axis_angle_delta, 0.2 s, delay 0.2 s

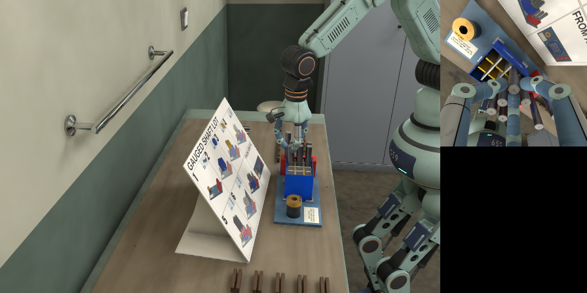R 492 94 176, 1 -3 -100, -8 -100 3, 17, tips 0 -19 145, 16 10 147, -11 6 146. Base. Camera 873 1106 750, -15 -87 -47, -98 18 -3

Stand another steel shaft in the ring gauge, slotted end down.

position: 0.0 0.0 1.3; gripper: 2.8; thumb: 0.0 -0.7 0.1; index: 0.6 0.3 0.0; middle: -1.3 0.7 0.0
base: 0.0 0.0 0.0
